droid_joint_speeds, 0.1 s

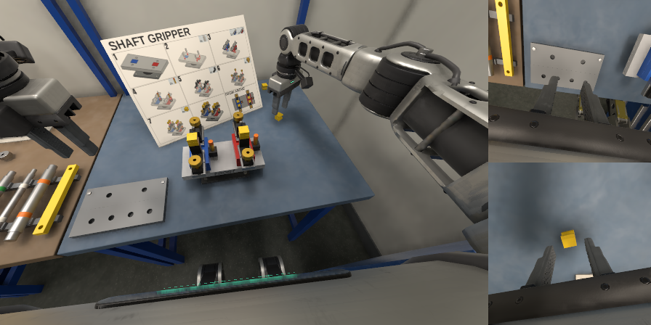R joints 82 15 -85 37 83 -86 -16, 613 -188 49, 0 0 -100, -62 79 0, 46. L joints 101 72 -85 124 -79 100 -126, 344 284 187, 0 0 -100, 2 -100 0, 36. Torso joints 383. Base. Head -6 54. Camera 112 -7 426, 58 -6 -81, -10 -100 0

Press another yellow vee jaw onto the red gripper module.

[-0.14, -0.02, 0.01, -0.04, -0.06, 0.15, 0.04, 0.59, 0.00, 0.01, 0.00, 0.01, 0.00, 0.00, 0.00, 0.68, 0.000, 0.000, 0.000, 0.00, 0.00, 0.00]
